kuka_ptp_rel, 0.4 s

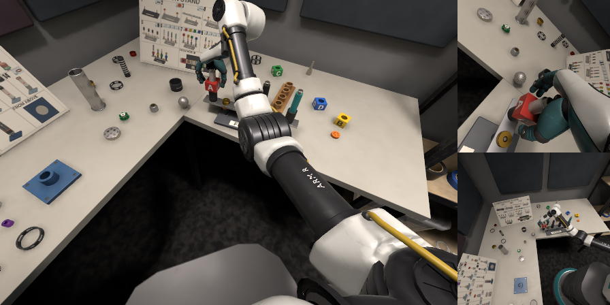R joints 71 2 59 28 -97 -42, 695 -166 144, 1 -1 -100, 63 77 -1, 61, tips 15 9 124, 24 84 125, 6 85 125, -10 41 65, -21 39 59. Torso joints 255. Base. Head -18 48. Camera 122 -27 542, 55 -21 -81, -31 -95 3

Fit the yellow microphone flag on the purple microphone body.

PTP_REL {A1 4.68, A2 -0.03, A3 -0.77, A4 0.17, A5 -3.47, A6 1.80}
GRIP(60.7)
SET_ring({ring_x 0.0, ring_y 0.0, ring_z 1.0})
